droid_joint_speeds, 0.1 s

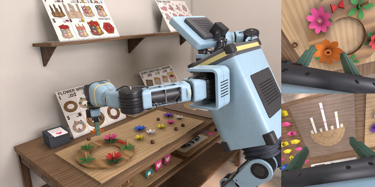R joints 4 121 34 112 119 -86 36, 424 -370 285, 0 0 -100, 0 100 0, 110. L joints 114 70 -89 81 -90 89 -110, 512 522 116, 0 0 -100, -85 52 0, 68. Torso joints 406. Base. Camera -467 1177 600, 68 -69 -26, -72 -69 -6

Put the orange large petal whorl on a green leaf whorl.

[0.00, 0.00, 0.00, 0.00, 0.00, 0.00, 0.00, 0.00, -0.05, -0.19, 0.05, -0.85, -0.01, -0.02, -0.55, 0.49, 0.000, 0.000, 0.000, 0.00]
